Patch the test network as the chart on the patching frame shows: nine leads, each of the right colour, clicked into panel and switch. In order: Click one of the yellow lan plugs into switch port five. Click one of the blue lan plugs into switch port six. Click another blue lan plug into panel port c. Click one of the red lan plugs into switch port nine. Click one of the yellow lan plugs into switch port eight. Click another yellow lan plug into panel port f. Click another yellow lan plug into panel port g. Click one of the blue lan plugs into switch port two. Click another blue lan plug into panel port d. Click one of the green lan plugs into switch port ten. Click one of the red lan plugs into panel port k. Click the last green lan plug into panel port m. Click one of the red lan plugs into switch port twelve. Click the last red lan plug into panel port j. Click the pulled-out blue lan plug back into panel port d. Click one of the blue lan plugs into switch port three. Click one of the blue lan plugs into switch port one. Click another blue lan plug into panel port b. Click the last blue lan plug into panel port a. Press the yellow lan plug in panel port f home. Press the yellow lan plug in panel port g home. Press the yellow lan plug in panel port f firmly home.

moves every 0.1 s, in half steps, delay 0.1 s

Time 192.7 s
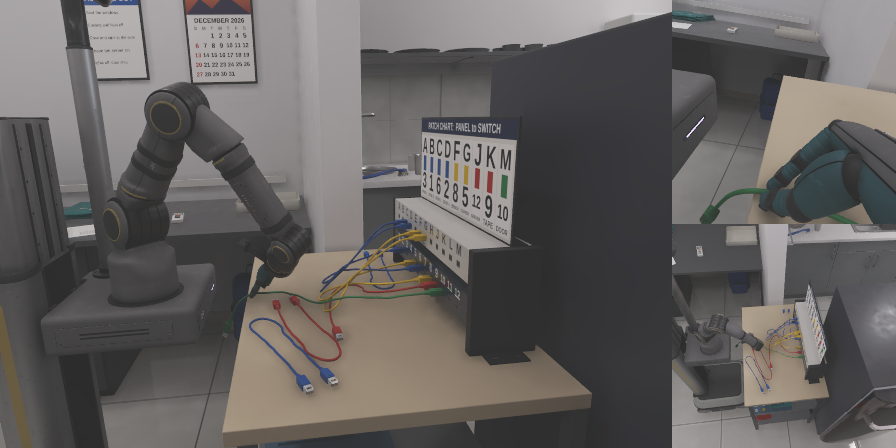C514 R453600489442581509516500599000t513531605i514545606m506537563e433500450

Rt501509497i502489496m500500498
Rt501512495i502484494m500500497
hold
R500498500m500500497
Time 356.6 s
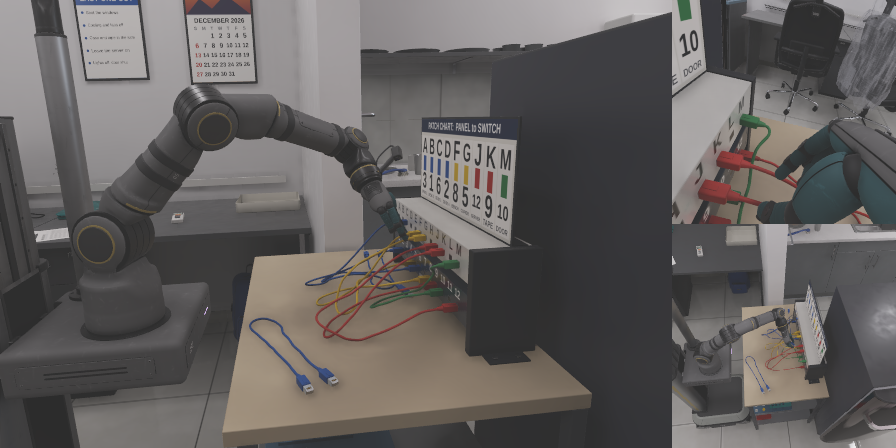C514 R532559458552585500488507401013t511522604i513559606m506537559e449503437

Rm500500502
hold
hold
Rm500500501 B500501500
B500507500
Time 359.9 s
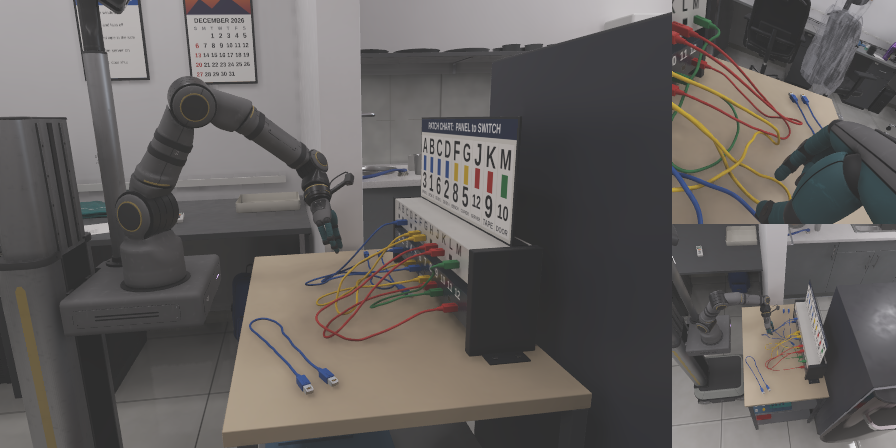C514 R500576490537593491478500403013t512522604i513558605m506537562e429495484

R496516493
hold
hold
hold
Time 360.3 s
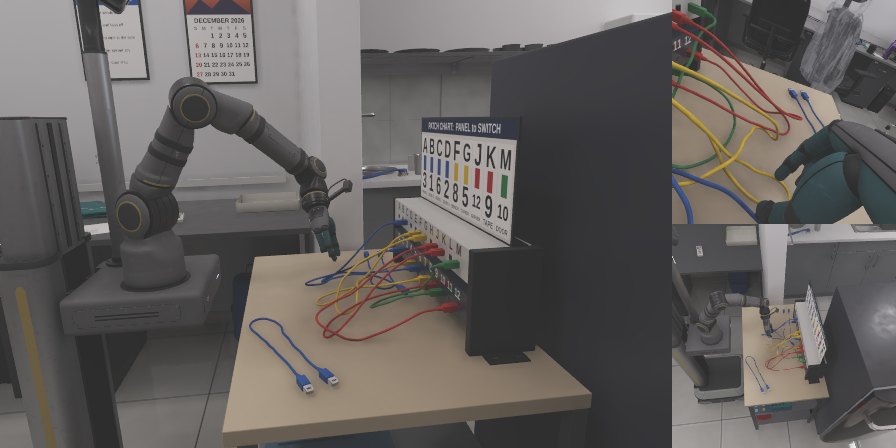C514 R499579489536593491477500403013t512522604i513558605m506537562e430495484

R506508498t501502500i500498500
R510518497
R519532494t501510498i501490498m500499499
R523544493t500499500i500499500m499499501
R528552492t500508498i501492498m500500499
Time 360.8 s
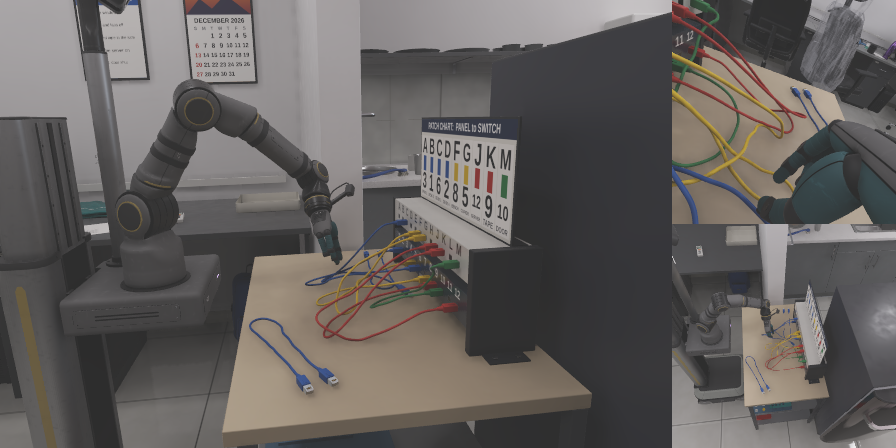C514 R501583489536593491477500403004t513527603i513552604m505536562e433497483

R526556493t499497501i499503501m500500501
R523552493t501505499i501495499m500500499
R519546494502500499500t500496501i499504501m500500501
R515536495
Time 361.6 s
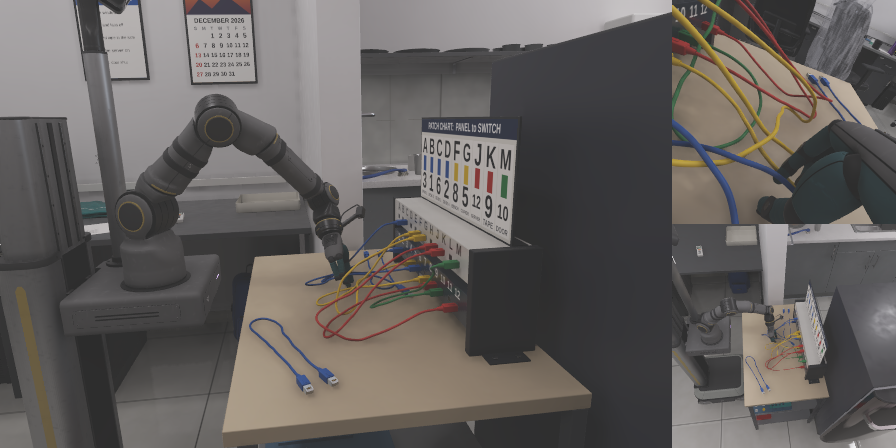C514 R507595487536593492477500403008t513525604i513554605m506537562e442504482

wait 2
Rt500504500i500496500
R502498499
hold
Rt500503500i501496500
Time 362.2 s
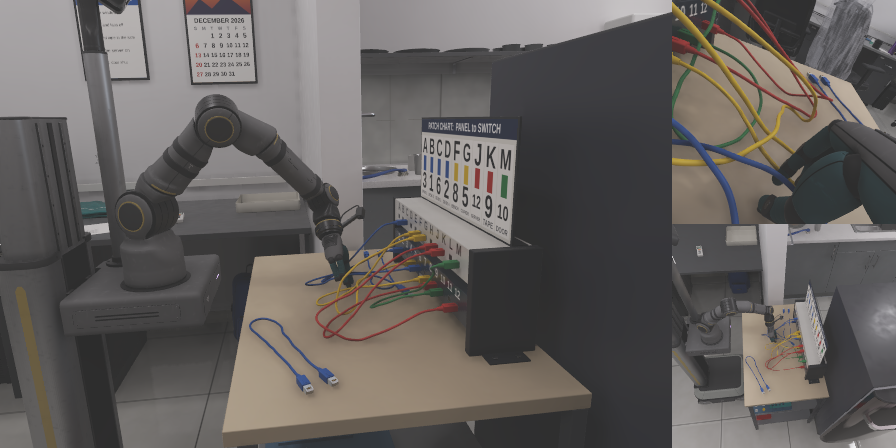C514 R507595487536593492477500403004t513527604i513551605m506537562e442504482

R500498500t500503500
Rt500503500
Rt500503499i500497499m500500499
Rt500500501i500499500m499500500
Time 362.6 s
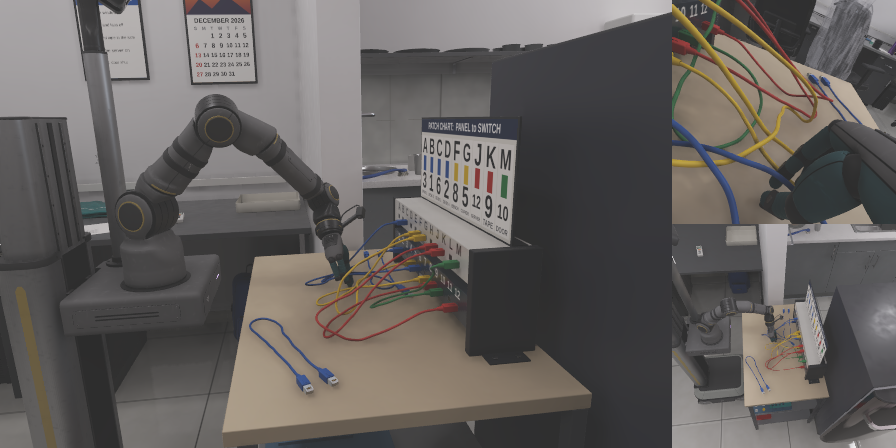C514 R507595487537593492477500403000t513531604i514547605m506537562e442504482

Rt500501500i500499500
Rt500505499i500495499m500500498
Rt500501500i499500500m501500500
Rt500504499i500497499m500500499
Rt500498501i500502501m500500501
hold
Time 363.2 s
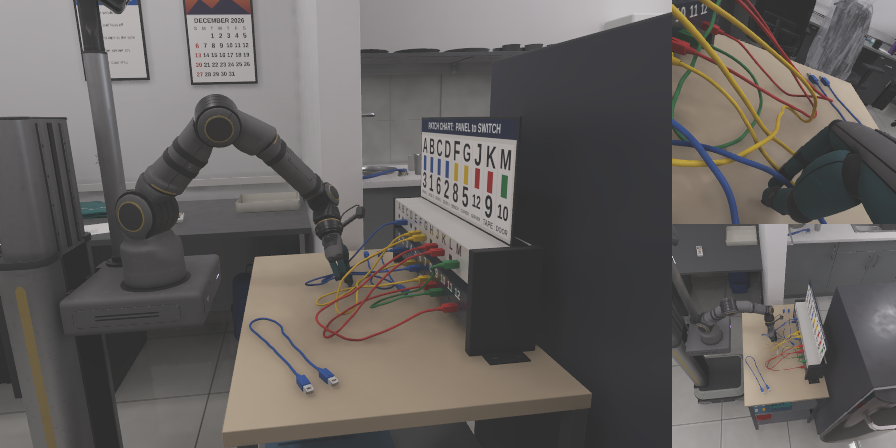C514 R507595487537593492477500403000t513532605i514547606m505537562e442504482

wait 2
R499488498
R493478498
R487462498500498500500
R483452496498496501500
R480442496500494503500
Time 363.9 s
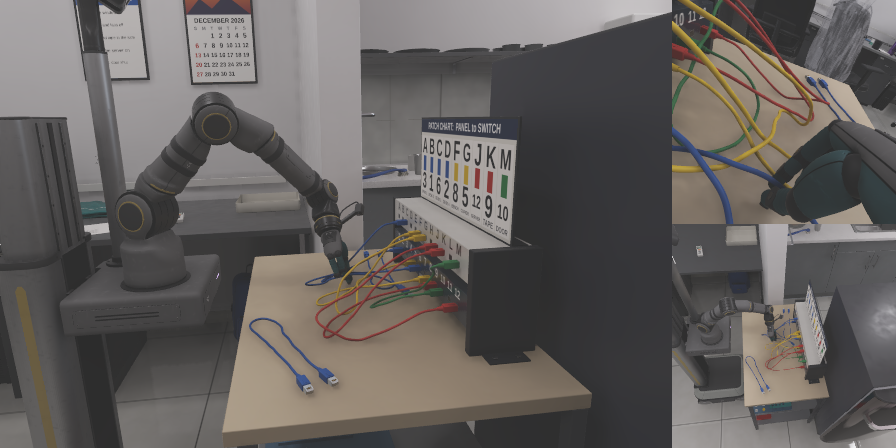C514 R506592487537593492478500403000t513532605i514547606m505537562e440502482

R475438495500494503500
R472436495500494503500
R468438496500494503500
R465440496501494504500
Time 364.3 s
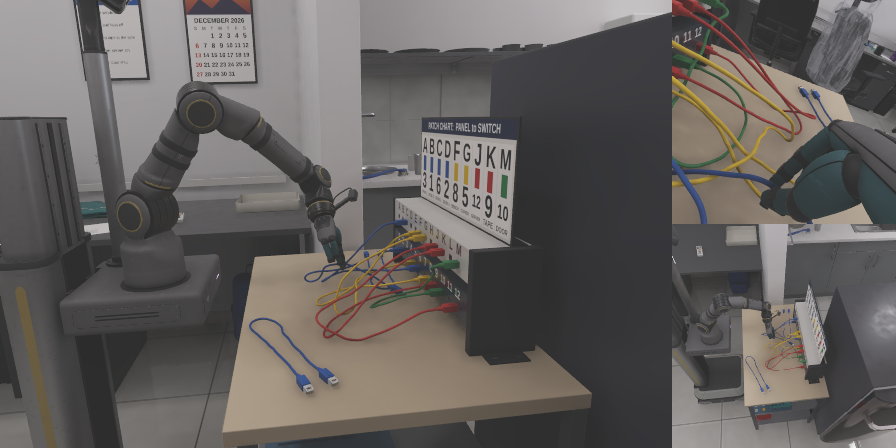C514 R502583487536593493481500402000t513532605i514547606m505537562e432496483

R465440496501494504500
R462442496501494504500
R461444497500496506500
R458448497501498507500
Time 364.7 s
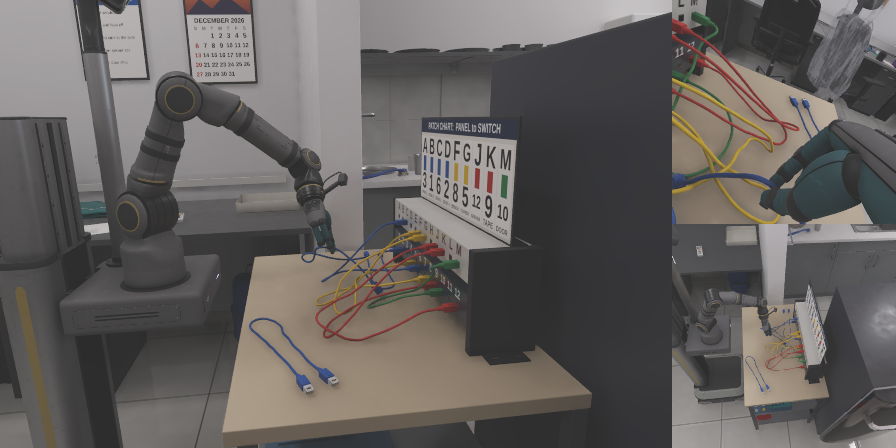C514 R497573486535594495484500401000t513531605i514547606m505537562e421491485

R459450498
R462456499
R467462499501500504500t499501499
R473472499
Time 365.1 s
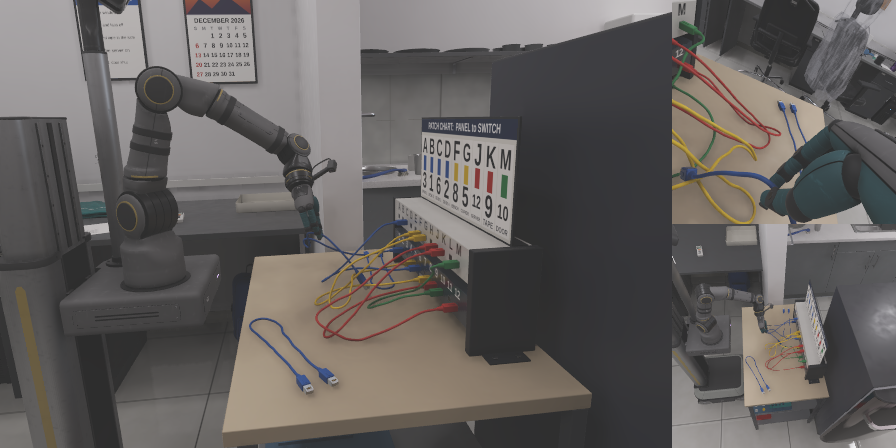C514 R490565486532595495485500401000t513531605i514547606m505537562e410487490

R482480500i499500499
R489488499500500503500
hold
Ri500499500
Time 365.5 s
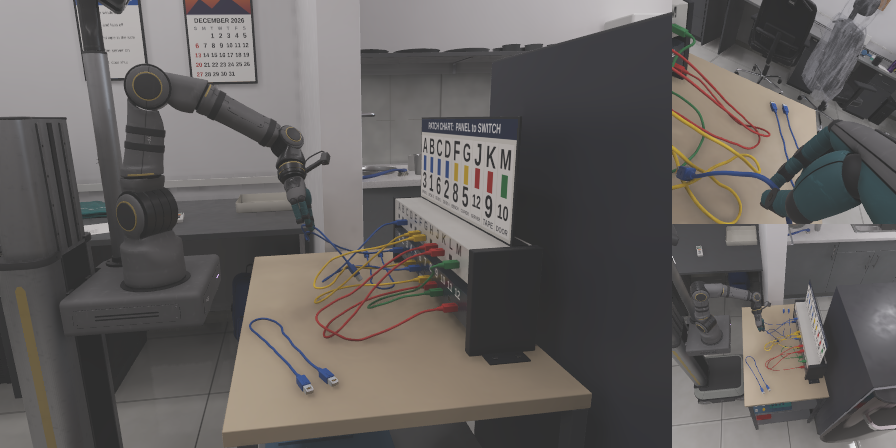C514 R486562486531595496485500401000t513531604i513547605m505537562e405486493

Rt501505499i501495499m500500499
Rt500506498i501493498m500500497
hold
Rm500500497
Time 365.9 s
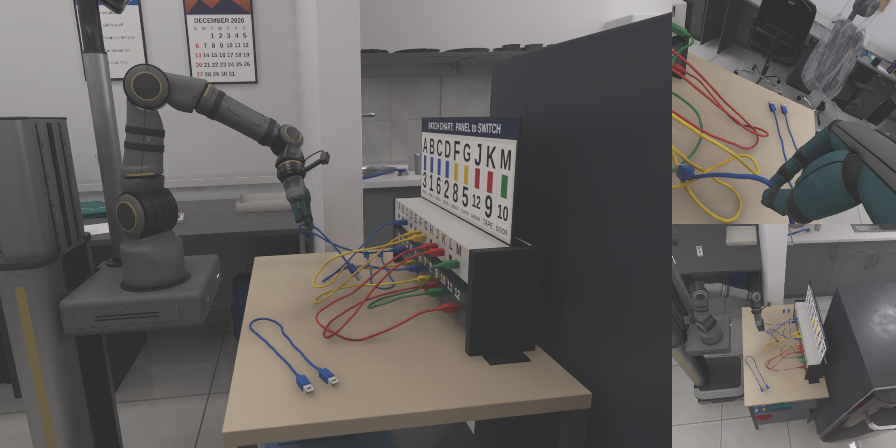C514 R486561486530595495485500401000t513533604i514546605m505537561e405486493

Rm500500497
Rt501505499
Rm500500497
hold
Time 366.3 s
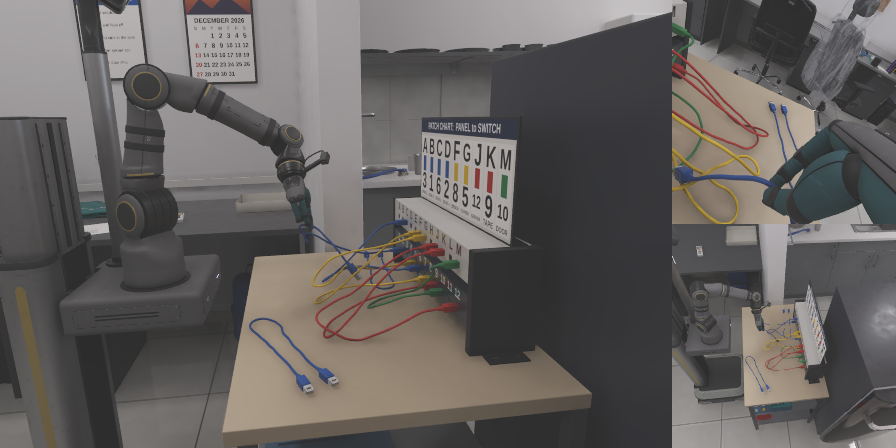C514 R486561486530595495485500401000t513534604i514545605m505537557e405486493

Ri501495498m500500498
Rt501504499
Ri501496499
Rt500503499
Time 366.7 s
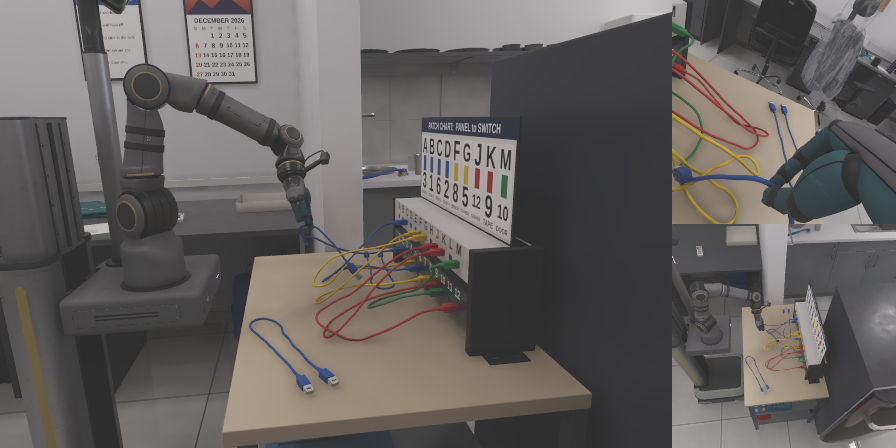C514 R486561486530595495485500401000t513534604i514545605m505537555e405486493

Rm500500501
Ri500497499
Rt500502499i500498499m500500502
Rm500500502
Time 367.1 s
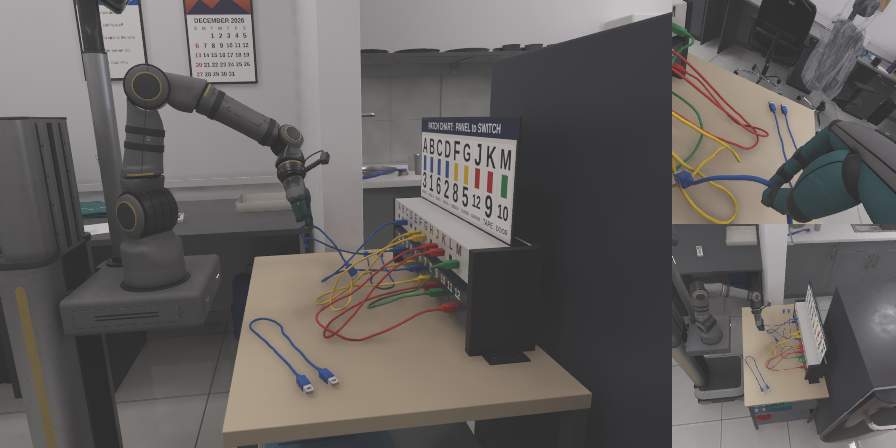C514 R486561486530595495485500401000t513533604i514545605m505537555e405486493

Rt500501500i500499500m500500502
Rt500503499i500497499
Rt501506498i501494498
Rt501504499i501496499m500500499
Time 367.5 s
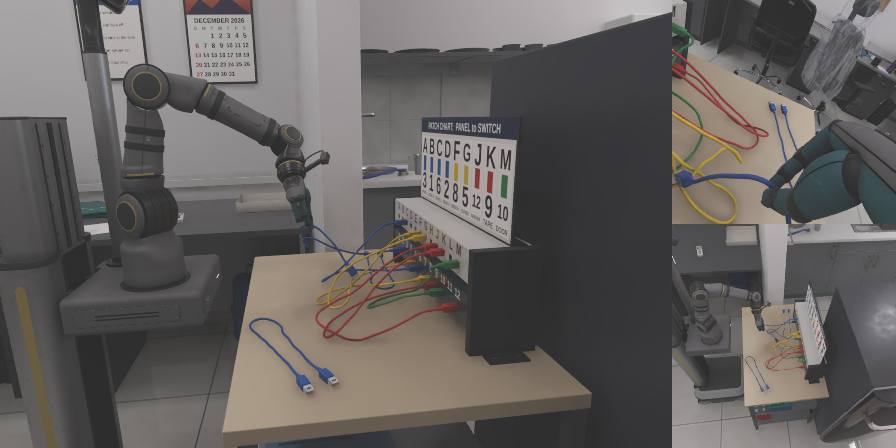C514 R486561486530595495485500401000t513533604i514545605m505537558e405486493

Rt500503499
Ri500497499
R500498500t500502499i500499499
R496490501t500502500i500499500m500500501
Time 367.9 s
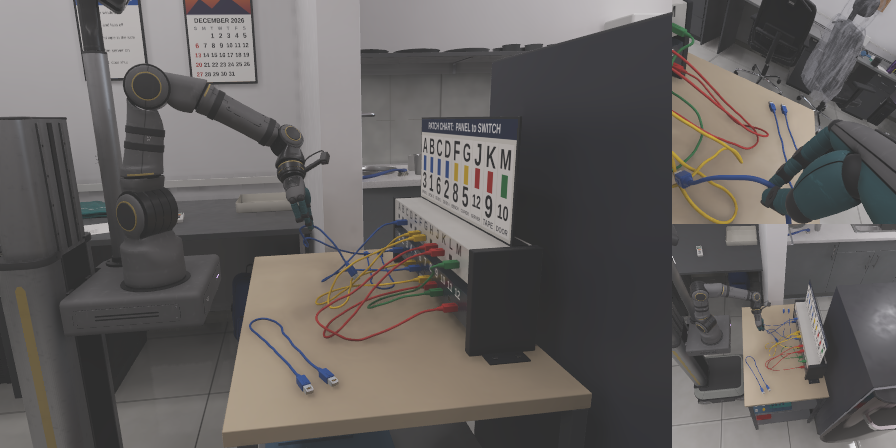C514 R486561486530595495485500401000t513533604i514545605m505537557e405486493

R488480505t500501500m500500502
R475472511501500502500t501505499i501495499
R462470520501500504500t500504499i500496499m499500500
R453482528501502507500i500497499m500500499e451502532
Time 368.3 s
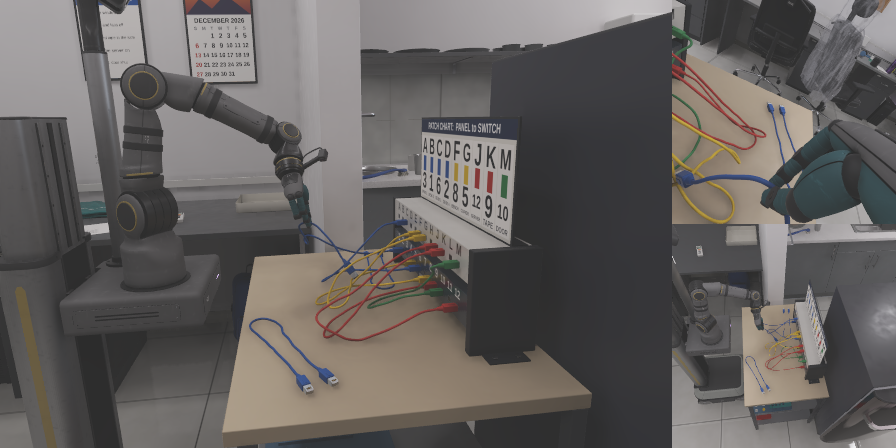C514 R484558487530595496485500401000t513532605i514545605m505537559e400486496

R446498533502502509500t500503499i500498499e458504528
R446516536502504509500m500500501
R448530534502504509500i500499499
R452542530501506507500t500502500i500499500m500500502
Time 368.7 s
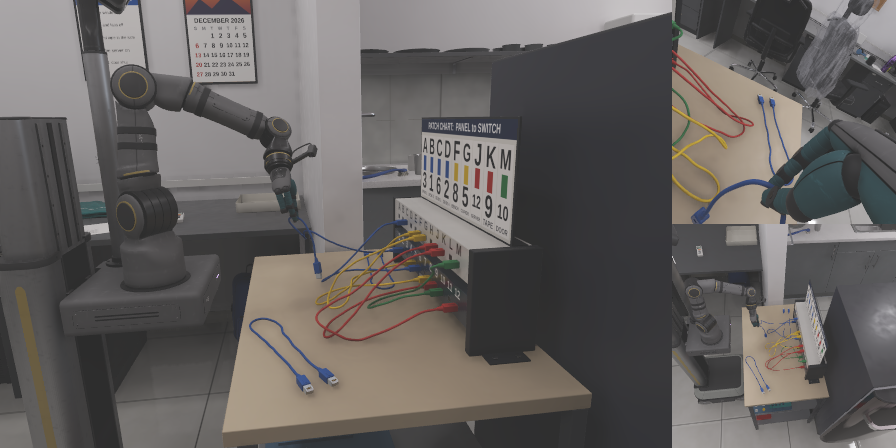C514 R475558493526596496484500401000t513533604i514545605m505537558e394487499

R457552527501506507500
R464558523502506506500
R469562519502506506500m500500501
R471564515501506504500
